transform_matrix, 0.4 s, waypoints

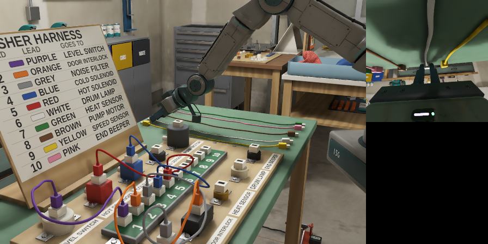R 650 -438 19, 65 -45 -62, 57 82 0, 13. Base. Camera 672 871 417, -9 -95 -30, -100 9 0
matrix: -0.510 0.566 0.648 0.650 0.347 0.825 -0.446 -0.438 -0.787 -0.002 -0.617 0.019; gripper: 0.013
base: 0.000 0.000 0.000

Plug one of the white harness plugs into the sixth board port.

matrix: -0.511 0.565 0.648 0.650 0.347 0.825 -0.446 -0.438 -0.786 -0.003 -0.618 0.027; gripper: 0.000
